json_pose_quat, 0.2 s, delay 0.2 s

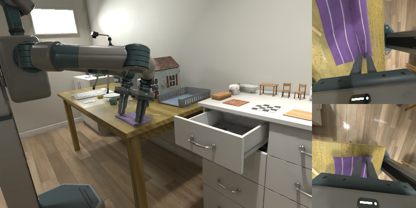R 504 -291 104, -34 0 -94, -94 1 34, 16. L 505 -72 103, -34 0 -94, -94 1 34, 16. Base. Camera -23 -1204 484, 56 78 -27, 79 -60 -9
{"right": {"position": [0.504, -0.291, 0.104], "rotation": [0.122, 0.693, -0.699, -0.122], "gripper": 0.016}, "left": {"position": [0.505, -0.072, 0.103], "rotation": [0.121, 0.694, -0.699, -0.120], "gripper": 0.016}, "base": [0.000, 0.000, 0.000]}

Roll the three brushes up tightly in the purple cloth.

{"right": {"position": [0.522, -0.291, 0.105], "rotation": [0.116, 0.694, -0.701, -0.116]}, "left": {"position": [0.523, -0.071, 0.105], "rotation": [0.116, 0.692, -0.702, -0.120]}}
